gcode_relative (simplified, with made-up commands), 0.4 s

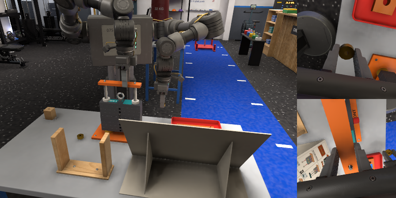R 532 -26 267, 0 0 -100, -94 35 0, 31. L 435 165 102, 0 0 -100, 93 -38 0, 29. Base. Camera 1349 -108 591, -88 19 -44, 21 98 1

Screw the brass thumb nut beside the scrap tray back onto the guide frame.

T1 G91 G1 X0.3 Y0.0 Z-2.3 A0.0 B0.0 C0.0 S46.3
T2 G91 G1 X0.0 Y-0.2 Z1.3 A0.0 B0.0 C0.0 S24.1
